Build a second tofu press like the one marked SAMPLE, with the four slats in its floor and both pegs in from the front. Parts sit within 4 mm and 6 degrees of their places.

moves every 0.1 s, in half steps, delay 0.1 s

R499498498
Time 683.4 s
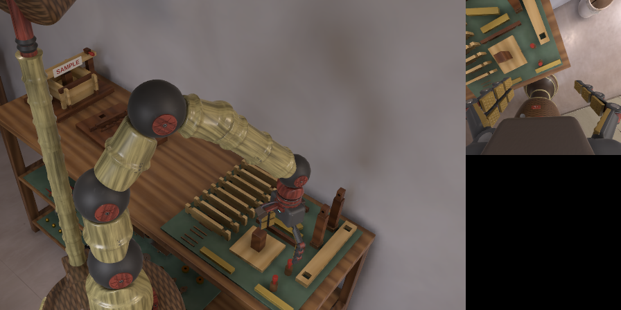C540 R548771480500600500549500413132e471637450

B500503503
B500512512
B499525523
B498536534
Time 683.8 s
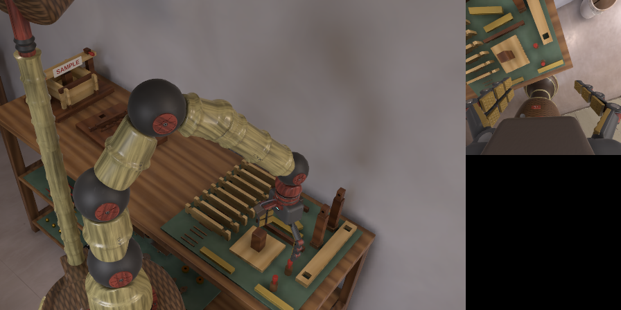C540 R546771484499600500551500414132e470637452

B498545543
B498552550
B497557555
B496558556
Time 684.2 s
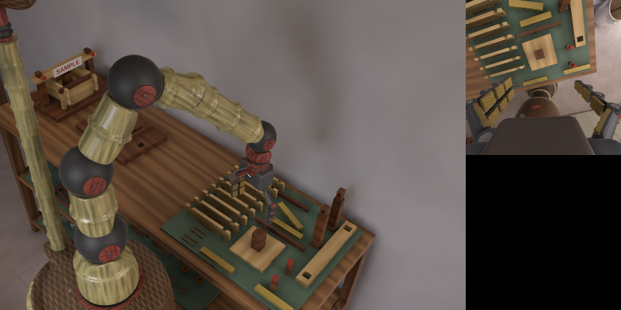C540 R526771517500600500562500421132e458637471

B496556554
B497552550
B498545543
B499535533
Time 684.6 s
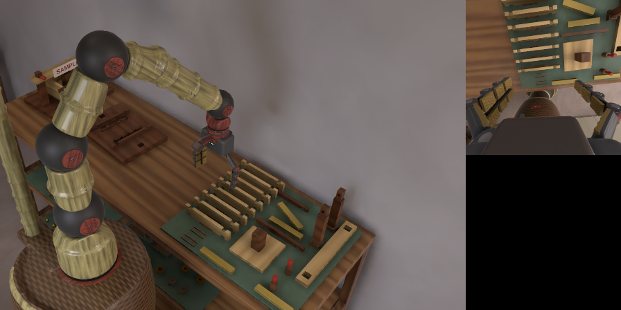C540 R499771549500600499573499432132e438637494

B499524522
B499512511
hold
hold
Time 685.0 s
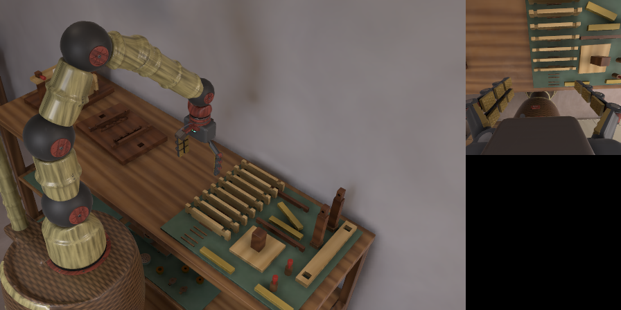C540 R488771559500600499577499436132e428637503

hold
hold
R494496501
hold
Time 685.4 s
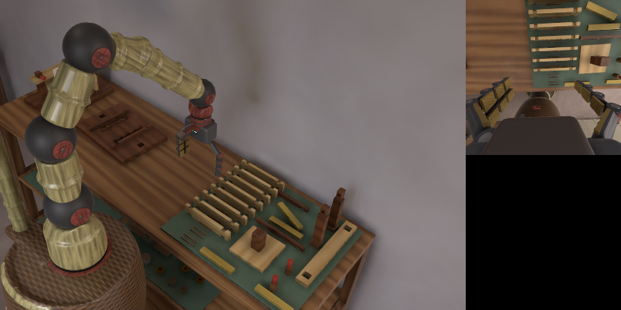C540 R489771559500600499577500436132e428637503

hold
hold
hold
R526512497500488500460
